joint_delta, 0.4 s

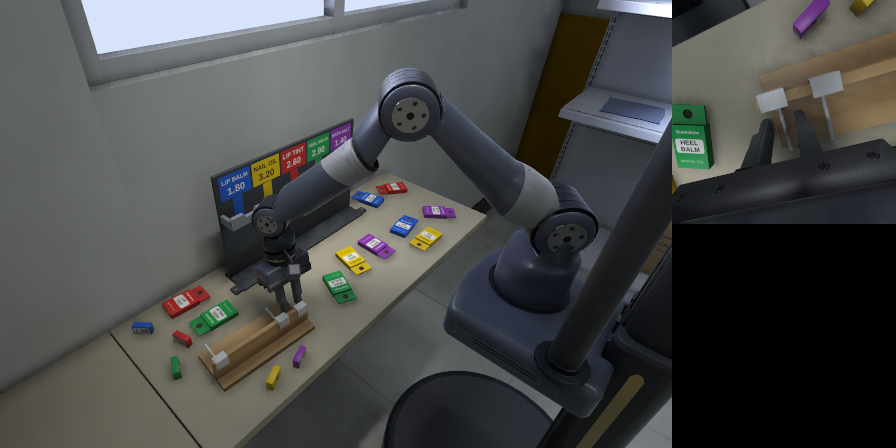R joints -38 60 70 9 59 -142, 442 340 45, -19 1 -98, 8 100 0, 28. Torso joints 541. Base. Camera -53 747 737, 54 -60 -59, -73 -68 2

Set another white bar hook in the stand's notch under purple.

R500506500501494499500 B500500500
